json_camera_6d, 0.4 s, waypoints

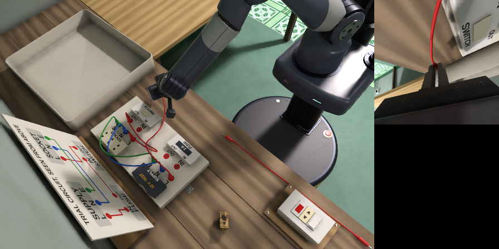R -101 -125 1008, -30 -6 95, -88 41 -25, 9. Camera 853, -6 -51 -86
{"arm": {"position": [-0.101, -0.125, 1.008], "rotation": [0.373, 0.911, 0.175, -0.878, 0.408, -0.252], "gripper": 0.009}}

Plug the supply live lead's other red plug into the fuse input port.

{"arm": {"position": [-0.073, -0.099, 0.941], "rotation": [0.203, 0.952, -0.230, -0.959, 0.146, -0.243], "gripper": 0.000}}
